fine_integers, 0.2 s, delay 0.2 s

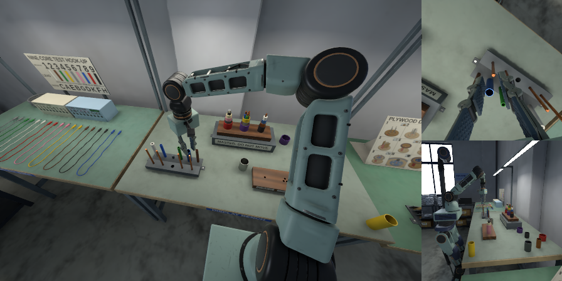R 364 311 1074, -1 -1 -100, -76 65 0, 28. Base. Head 10 48. Camera -2 149 1553, 66 12 -74, 17 -98 0
36355,31070,107449,13157,-28438,45,2754,0,0,0,1757,8354

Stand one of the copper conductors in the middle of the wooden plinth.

36377,31542,107486,13178,-28519,-57,2754,-2,-4,0,1783,8343
